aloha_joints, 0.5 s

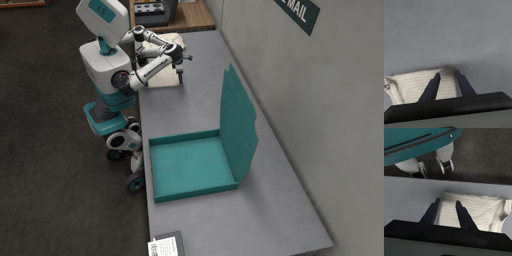R joints 114 11 -106 125 -82 63 139, 282 25 59, 7 13 -99, 47 87 14, 50. L joints 98 -10 -99 63 92 -87 44, 496 -92 59, 14 8 -99, -47 -87 -14, 50. Torso joints 277. Base. Camera -299 -1330 1181, 39 54 -75, 81 -58 1
[1.706, -0.182, -1.724, 1.095, 1.613, -1.512, 0.775, 0.39, 1.992, 0.187, -1.845, 2.178, -1.435, 1.093, 2.428, 0.39, 0.277, 0.000, 0.000, 0.000]

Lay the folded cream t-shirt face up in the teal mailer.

[1.689, -0.180, -1.733, 1.102, 1.599, -1.498, 0.782, 0.39, 1.976, 0.177, -1.865, 2.178, -1.462, 1.081, 2.440, 0.39, 0.277, 0.000, 0.000, 0.000]
